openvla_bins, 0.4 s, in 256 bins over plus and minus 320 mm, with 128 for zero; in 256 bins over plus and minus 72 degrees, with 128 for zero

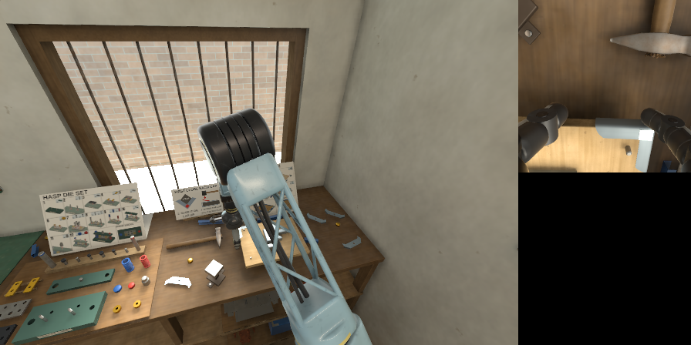R -116 308 963, 1 83 56, -25 -54 81, 83, tips 0 -54 176, 30 125 157, 0 52 178, -30 124 157. Base. Head -12 33. Camera 871, 0 -83 -55

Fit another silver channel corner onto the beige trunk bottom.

127 121 123 128 128 128 138 128 128 128 128 128 128 128 128 128 128 128 128 128 128 128 128 128
